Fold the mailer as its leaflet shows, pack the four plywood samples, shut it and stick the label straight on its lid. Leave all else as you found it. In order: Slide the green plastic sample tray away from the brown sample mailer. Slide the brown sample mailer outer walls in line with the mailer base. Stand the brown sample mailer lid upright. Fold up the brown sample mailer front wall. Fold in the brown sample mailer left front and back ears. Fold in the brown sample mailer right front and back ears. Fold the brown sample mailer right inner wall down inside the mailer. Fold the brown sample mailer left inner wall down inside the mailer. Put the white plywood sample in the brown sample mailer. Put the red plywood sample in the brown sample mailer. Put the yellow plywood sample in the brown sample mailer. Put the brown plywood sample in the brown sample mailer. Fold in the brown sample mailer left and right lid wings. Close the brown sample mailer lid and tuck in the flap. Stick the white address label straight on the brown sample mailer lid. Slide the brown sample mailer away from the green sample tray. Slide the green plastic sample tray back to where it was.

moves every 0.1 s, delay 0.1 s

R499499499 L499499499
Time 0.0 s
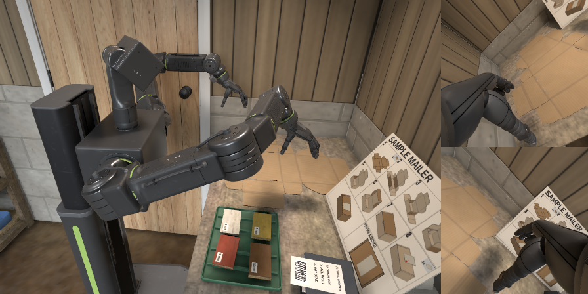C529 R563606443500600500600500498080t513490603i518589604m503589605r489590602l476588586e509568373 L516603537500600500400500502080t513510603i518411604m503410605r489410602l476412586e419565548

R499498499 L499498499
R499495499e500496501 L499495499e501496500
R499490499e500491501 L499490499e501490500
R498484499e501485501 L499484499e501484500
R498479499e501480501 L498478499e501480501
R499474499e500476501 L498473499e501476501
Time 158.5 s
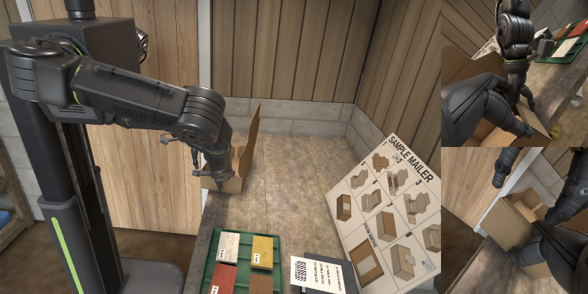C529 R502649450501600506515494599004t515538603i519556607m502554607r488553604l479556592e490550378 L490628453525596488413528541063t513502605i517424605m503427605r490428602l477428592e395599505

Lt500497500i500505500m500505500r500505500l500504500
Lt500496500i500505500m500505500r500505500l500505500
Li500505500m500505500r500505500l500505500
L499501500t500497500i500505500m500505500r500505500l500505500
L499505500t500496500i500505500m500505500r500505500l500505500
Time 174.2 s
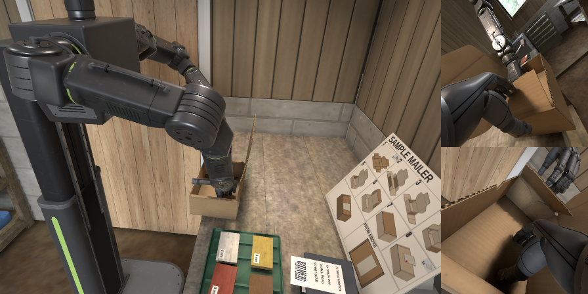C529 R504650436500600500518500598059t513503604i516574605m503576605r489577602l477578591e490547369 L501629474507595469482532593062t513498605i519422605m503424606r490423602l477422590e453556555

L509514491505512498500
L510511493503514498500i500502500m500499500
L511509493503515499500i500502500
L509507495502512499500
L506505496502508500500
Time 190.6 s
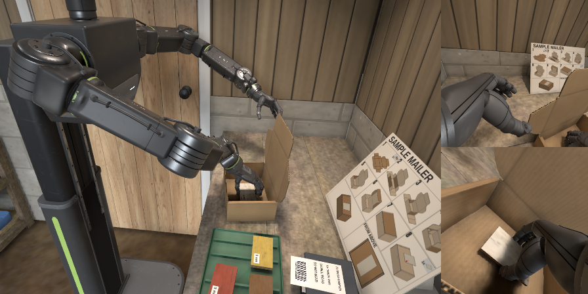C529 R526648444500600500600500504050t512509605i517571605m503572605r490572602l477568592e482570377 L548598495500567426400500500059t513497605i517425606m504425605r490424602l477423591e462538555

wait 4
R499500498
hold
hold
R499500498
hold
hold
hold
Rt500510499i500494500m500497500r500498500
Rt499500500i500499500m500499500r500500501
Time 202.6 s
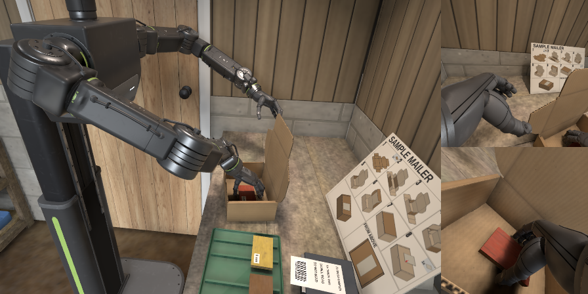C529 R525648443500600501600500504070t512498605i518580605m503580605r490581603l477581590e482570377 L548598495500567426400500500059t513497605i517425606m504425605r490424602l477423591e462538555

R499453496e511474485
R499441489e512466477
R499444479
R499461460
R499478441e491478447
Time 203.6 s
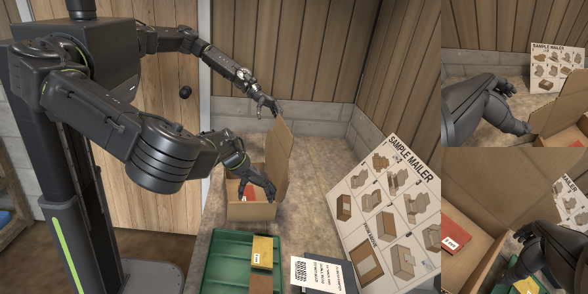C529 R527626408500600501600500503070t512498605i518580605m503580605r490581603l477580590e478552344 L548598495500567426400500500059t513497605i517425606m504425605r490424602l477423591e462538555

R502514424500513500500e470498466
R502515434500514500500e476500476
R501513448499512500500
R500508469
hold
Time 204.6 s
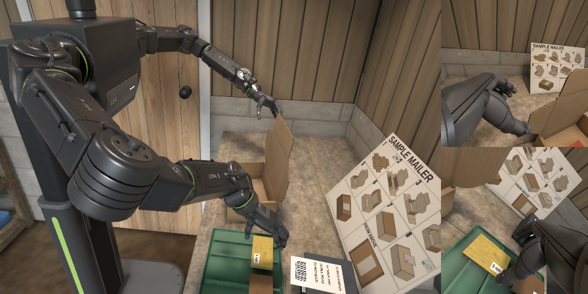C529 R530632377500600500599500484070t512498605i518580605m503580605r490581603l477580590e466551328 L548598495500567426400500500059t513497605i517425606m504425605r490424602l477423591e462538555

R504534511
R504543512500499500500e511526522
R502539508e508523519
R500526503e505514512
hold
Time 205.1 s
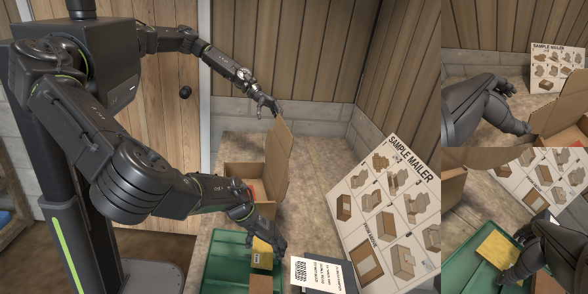C529 R531646381499600500599501485070t512498605i518580605m503580605r490581603l477580590e469558334 L548598495500567426400500500059t513497605i517425606m504425605r490424602l477423591e462538555

hold
hold
hold
Rt500502500i500497500m500497500r500498500l500497501
Rt500508500i500491500m500492500r500493500l500491502
Rt500511500i500488500m500488500r500489500l500491501
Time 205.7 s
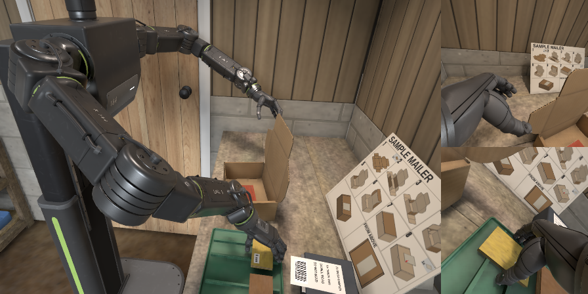C529 R531648381500600500599500485069t512498605i518580605m503580605r490581602l477578590e469560335 L548598495500567426400500500059t513497605i517425606m504425605r490424602l477423591e462538555

Rt500511500i500489500m500489500r500489500l499497500
Rt500508500i500495500m500495500r500496500l499500499
Rt500503500i500499500m501500500r500495500l499498499
Rt500511500i500495500m500499500
Rt501519498i500491499m500496499r500498499
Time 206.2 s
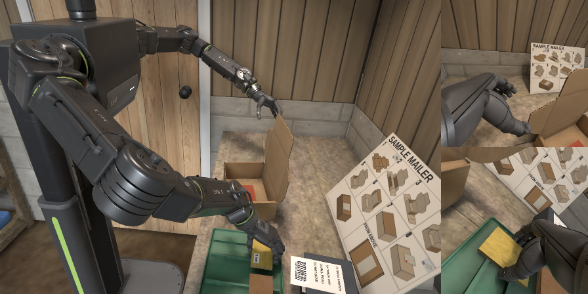C529 R531648381500600500599500485052t513505605i518570605m503570605r490570603l477569592e469560335 L548598495500567426400500500059t513497605i517425606m504425605r490424602l477423591e462538555

Rt501521498i500490499m500495499r500498499
R499500500t500521497i500489499m500494499l500499500
Ri499488499l500498500
hold
hold
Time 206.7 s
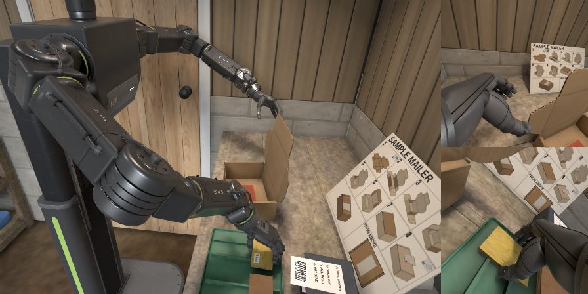C529 R531648381500600500599500485050t513507605i518570605m503570605r489570602l477566591e469560336 L548598495500567426400500500059t513497605i517425606m504425605r490424602l477423591e462538555

R499482499
R498465502500499500500
R497453514500495500500
R494454530500491500500e508477498
R492459548500488500500e516481509
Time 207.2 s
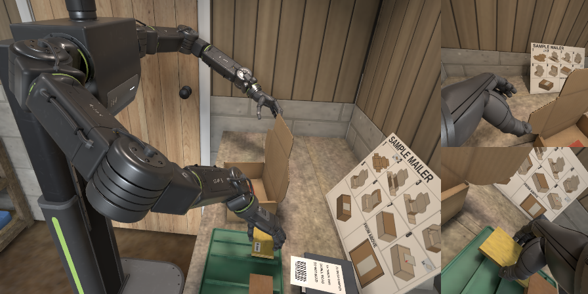C529 R531636384500600500599500488050t513507605i517570605m503570605r489570602l477565591e469555333 L548598495500567426400500500059t513497605i517425606m504425605r490424602l477423591e462538555

R491465561500486500500e522487519
R493477571500489500500e528497532
R495488576500493500500e531506544
R496496578e531512554
R497501578501498500500e528515561
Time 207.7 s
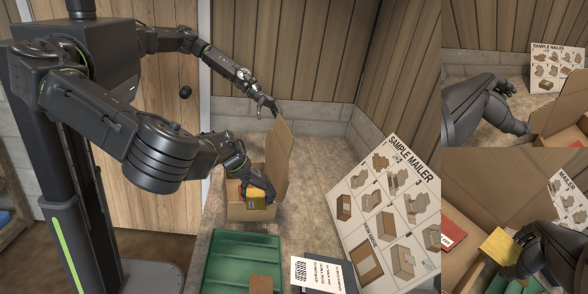C529 R527625412500600500600500504050t513507605i517570605m503570605r489570602l477565591e478551342 L548598495500567426400500500059t513497605i517425606m504425605r490424602l477423591e462538555

R498506574e522517562
R498513567e515519561
R498526550e506523551
R498538531e498527538
R498542514t499520498i501488499e494526526
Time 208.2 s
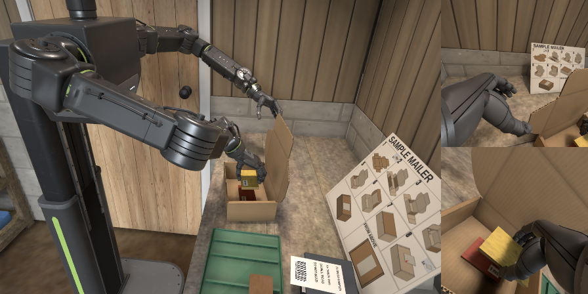C529 R526631441500600500600500505050t513507605i517570605m503570605r489570602l477565591e486559368 L548598495500567425400500500059t513497605i517425606m504425605r490424602l477423591e462538555

R499537504
R499528500
R499521498
R498512498
hold
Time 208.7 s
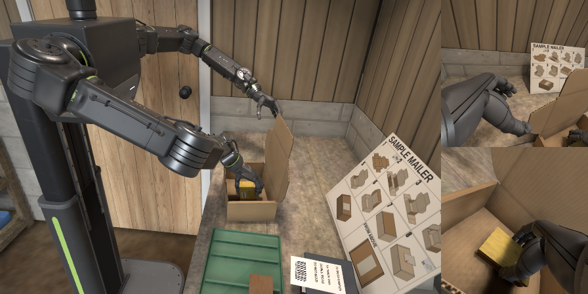C529 R526645444500600501600500505050t512507605i518569605m503570605r489570602l477565591e483568376 L548598495500567426400500500059t513497605i517425606m504425605r490424602l477423591e463538555

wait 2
Rt501515498i499492499m500495499r500498500
Rt500505500i500497500m500498500r500499500
Rt500499500i500501500m500501500r500501500l500501500
Rt500499500m500502500r500502500l500502500
Rt500499500i500502500m500502500r500503500l500503500
Rt500498500i500503500m500503500r500503500l500503500
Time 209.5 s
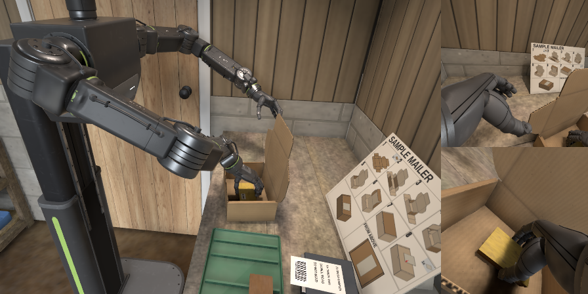C529 R525646443500600501600500505053t512505605i518571605m503571605r489571602l476566591e482568376 L548598495500567426400500500059t513497605i517425606m504425605r490424602l477423591e462538555

Rt500495500i500507500m500506500r500506500l500507500
Rt500493500i500509500m500508500r500508500l500513498
Rt501495500r500507500
hold
hold
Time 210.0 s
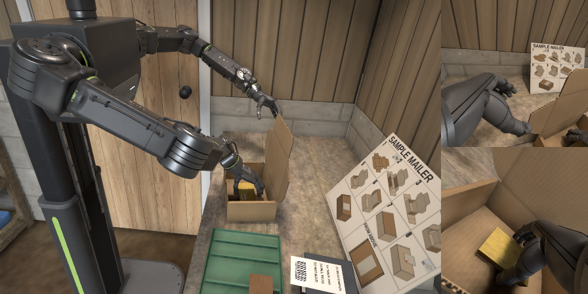C529 R525646443500600501600500505069t512498605i518580605m503579605r489580602l476580590e482568376 L548598495500567426400500500059t513497605i517425606m504425605r490424602l477423591e463538555

hold
R499495499
R499475498
R499453496e511474486
R499444486
R498450473
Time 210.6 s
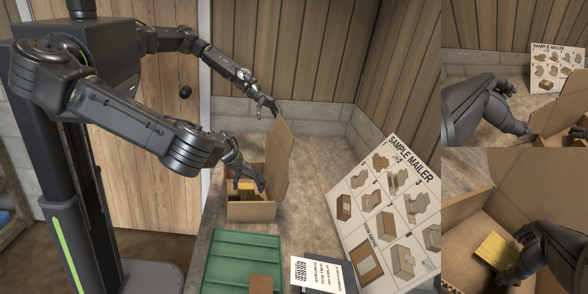C529 R525639443500600501600500505070t513498605i518581605m503580605r489581602l476581589e484565373 L548598495500567425400500500059t513497605i517425606m504425605r490424602l477423591e463538555

R497467453
R496482436e487481444
R496493424e479483439
R495497420e473482439
R495500419499502501500e468484442
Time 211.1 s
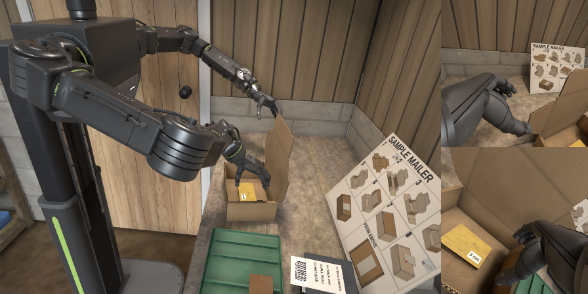C529 R525625423501600501600499505070t513498605i518581605m503580605r489581602l476581589e482554352 L548598495500567425400500500059t513497605i517425606m504425605r490424602l477423591e462538555

R494502419499503501500e464486447
R494505420500505501500e462488453
R494507420500507500500e461491459
R494509420500508500500e461491464
R493510420499508500500e462492469
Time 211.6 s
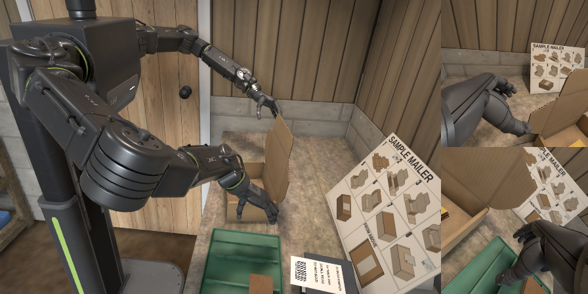C529 R525627388500600501600500500070t513498605i518581605m503580605r489581602l476581589e467548328 L548598495500567426400500500059t513497605i517425606m504425605r490424602l477423591e462538555

R493509420500508500500e464492474
R493509423500508500500e468492479
R494507435500507500500e473494484
R496505451e482496490
R497503471499503500500
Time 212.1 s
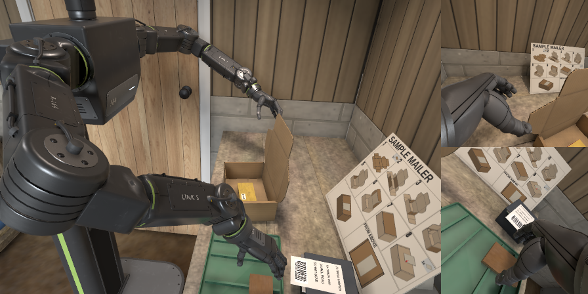C529 R524631354500600501599500488070t513498605i518581605m503580605r489581602l476581589e452545316 L548598495500567426400500500059t513497605i517425606m504425605r490424602l477423591e462538555

hold
hold
R500499500500500500500
hold
hold
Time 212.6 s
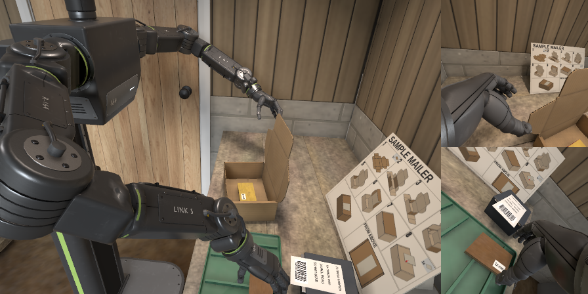C529 R524632347500600500599500485070t513498605i518581605m503580605r489581602l476581589e449544315 L548598495500567426400500500059t513497605i517425606m504425605r490424602l477423591e462538555

R500518504500498500500
R502536507500497500500
R504545509500497500500
R505539507
R503525504500499499500
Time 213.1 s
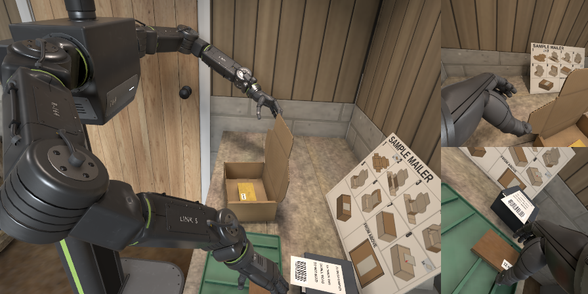C529 R525641349499600500599501488070t513498605i518581605m503580605r489581602l476581589e453550318 L548598495500567426400500500059t513497605i517425606m504425605r490424602l477423591e462538555

hold
hold
hold
hold
Rt500503500i499497500m500497500r500497500l500498501
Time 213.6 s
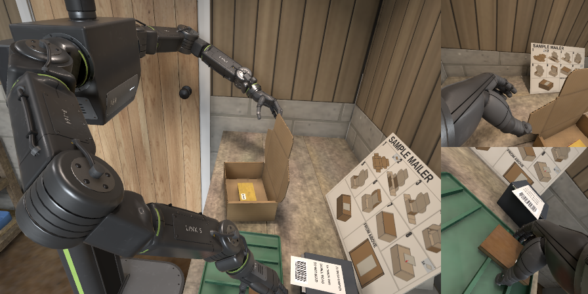C529 R526648350500600500599500489070t513498605i518581605m503580605r489581602l476581589e454554320 L547598495500567426400500500059t513497605i517425606m504425605r490424602l477423591e462538555

R500499500t500508500i499492500m500492500r500491500l501493502
R500499500t500512500i500488500m500488500r500488500l501489502
Rt500511500i500489500m500489500r500489500l500492501
Rt500503500i500499500m500499500r500495500l500496500
Rt500510500i500498500m500500499r500499500
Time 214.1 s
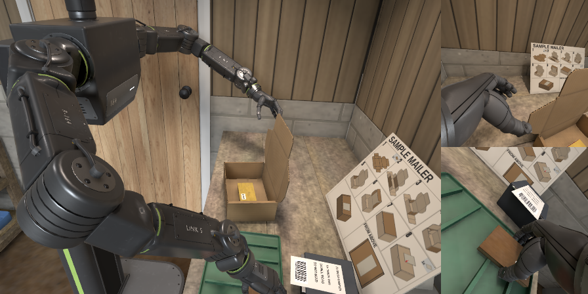C529 R526648350500600500599500489052t513506605i518570606m503570606r489569602l477570592e455554320 L548598495500567426400500500059t513497605i517425606m504425605r490424602l477423591e462538555

Rt500518498i500494499m500498499r500499500l500499500
Rt500520497i500491499m500496499r500498500
Rt500520497i500489499m501493499
R500500500t500520497i500488499m501492499l500497500
hold
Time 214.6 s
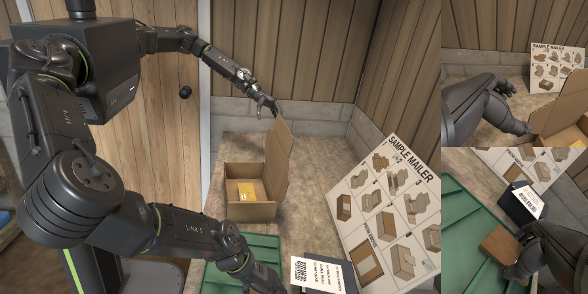C529 R526648350500600500599500489050t513509604i518571605m503571605r489571602l477569592e455554320 L548598495500567426400500500059t513497605i517425606m504425605r490424602l477423591e462538555

Rm500492499
hold
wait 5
R497483501e498487495
R495466504e494478490
R495458517500499500500e497476491
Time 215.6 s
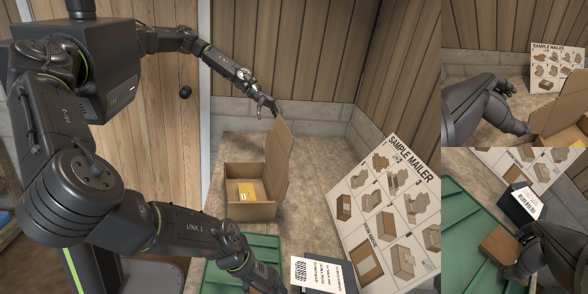C529 R526645350500600500599500489050t513508604i518571605m503571605r489570602l477566592e455554320 L548598495500567426400500500059t513497605i517425606m504425605r490424602l477423591e462538555

R497464534500497500500e505483498
R500472555500495500500
R503477568500494500500
R504481576500493501500
R504482578500493501500e538503529
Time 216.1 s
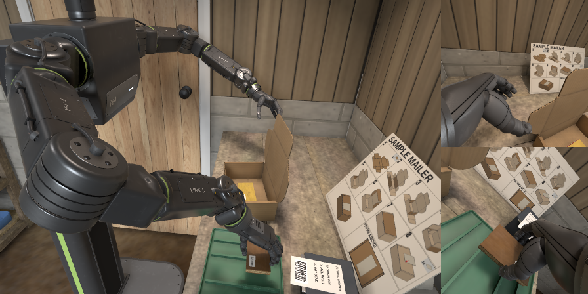C529 R525631369501600500600499495050t513508604i518571605m503571605r489570602l477566592e458547320 L548598495500567426400500500059t513497605i517425606m504425605r490424602l477423591e462538555

R503483578500493500500t499520497r501497500e540503534
R502484578501494500500e540504539
R502489578501495500500e539509545
R502495579e538512552
R502500579e535515558
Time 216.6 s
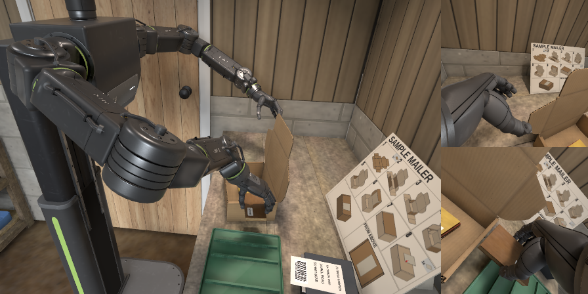C529 R526625404500600500600500504050t513508604i518571605m503571605r490571602l477566592e474550336 L548598495500567426400500500059t513497605i517425606m504425605r490424602l477423591e462538555

R502502579e531516563
R501505576e524517564
R501510570e517518563
R500523553e508522554
R499535534e500525541
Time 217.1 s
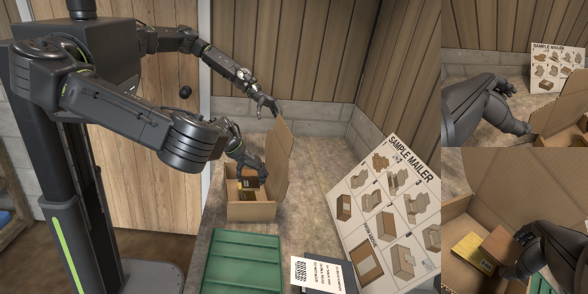C529 R526628437499600500600501504050t513508604i518571605m503571605r490571602l477566592e485557363 L548598495500567426400500500059t513497605i517425606m504425605r490424602l477423591e462538555

R499538516
R499533505
R499525499
R499518498
R499510498
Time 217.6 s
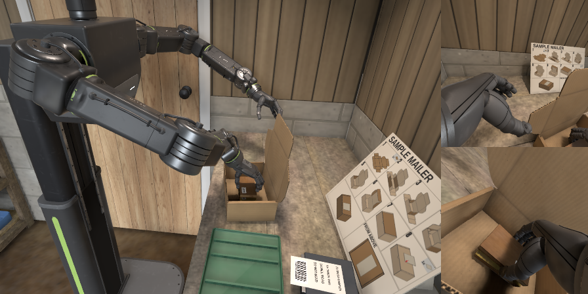C529 R525642444499600500600501504050t513508604i518571605m503571605r490571602l477566592e484566375 L548598495500567426400500500059t513497605i517425606m504425605r490424602l477423591e463538555

hold
hold
hold
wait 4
R499499498
hold
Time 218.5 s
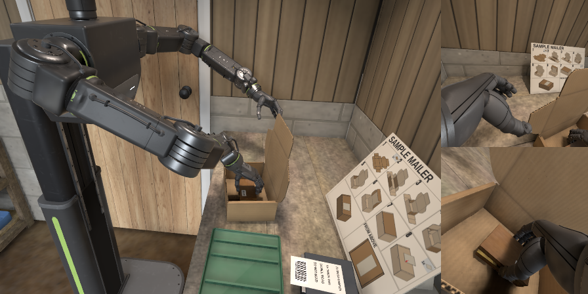C529 R525644444500600501600500504050t513508604i518571605m503571605r490571602l477566592e483567375 L548598495500567426400500500059t513497605i517425606m504425605r490424602l477423591e462538555

hold
hold
Rt500515499i500491500m500495500r500498499
Rt500505500i500497500m500498500r500499500
Rt500499500i500501500m500501500r500501500l500501500
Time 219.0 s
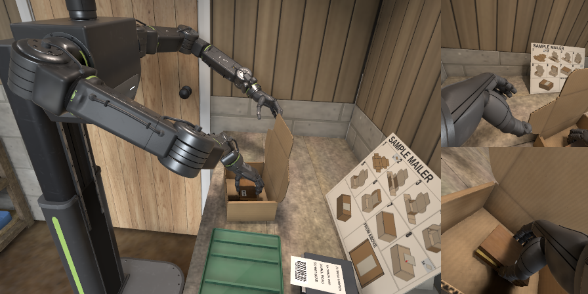C529 R525644443500600501600500504050t513508605i518571605m503571605r490571602l477566592e483567375 L548598495500567426400500500059t513497605i517425606m504425605r490424602l477423591e462538555

Rt500499500i500502500r500502500l500502500
Rt500499500i500502500m500502500r500502500l500503500
Rt500498500i500502500m500503500r500503500l500503500
Rt500494500i500505500m500506500r500506500l500507500
Rt500492500i500507500m500508500r500508500l500511498
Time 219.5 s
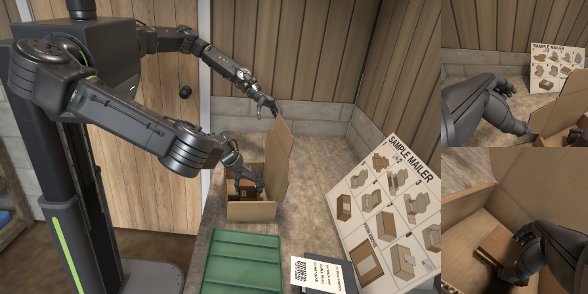C529 R525644443500600501600500504056t513505605i518574605m503574605r490574602l477570592e483567375 L548598495500567426400500500059t513497605i517425606m504425605r490424602l477423591e462538555

Rm500506500
Rt500497500m500503500l500505498
Rl500503499
hold
R499495500
R499475499e507486496
